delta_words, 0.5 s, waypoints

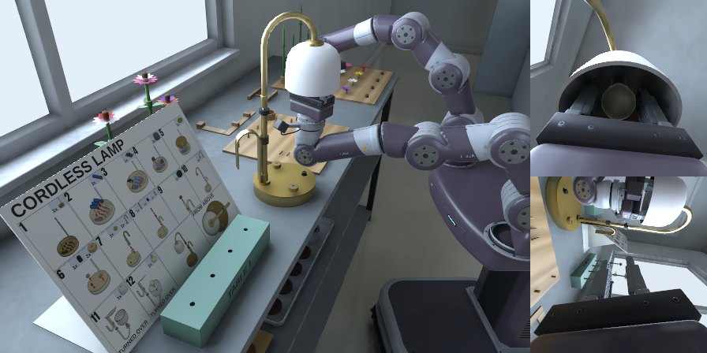R 90 404 1142, -42 6 -91, 26 -95 -18, 27. L 106 296 911, -1 -100 0, 70 -1 -71, 62. Base. Camera 1421, 0 55 84, 100 0 0

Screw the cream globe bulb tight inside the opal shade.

R right 0 tipaway 0 L right 1 down 5 near 1 tipaway 1 cw 40 tipright 2 B500500500
